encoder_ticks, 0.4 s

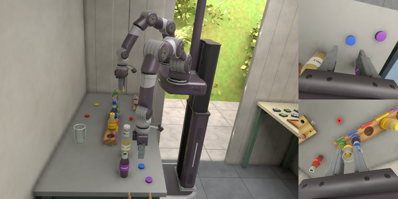R joints -31 17 43 87 -1 33 51, 385 2 250, -1 -2 -100, 33 94 -2, 25. L joints 54 54 24 97 1 5 -56, 263 471 87, -1 -1 -100, 0 100 -1, 50. Torso joints 825. Base. Camera 334 1348 744, -9 -92 -39, -99 7 8
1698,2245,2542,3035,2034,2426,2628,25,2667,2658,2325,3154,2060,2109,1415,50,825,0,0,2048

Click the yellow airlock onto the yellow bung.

1598,2436,2445,2834,2045,2531,2592,0,2684,2740,2329,3084,2046,2088,1412,50,825,0,0,2048
